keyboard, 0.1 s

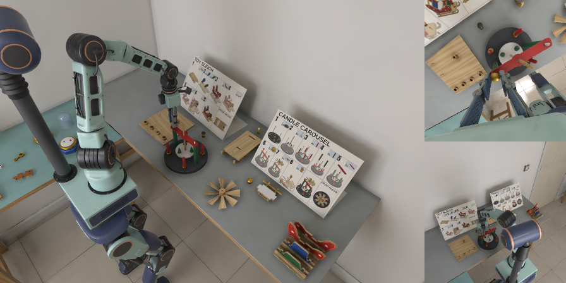R -180 952 1028, -1 100 0, 46 0 -89, 25. Base. Camera 1148, 0 73 69, 100 0 0

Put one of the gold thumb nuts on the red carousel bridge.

> f2 x8
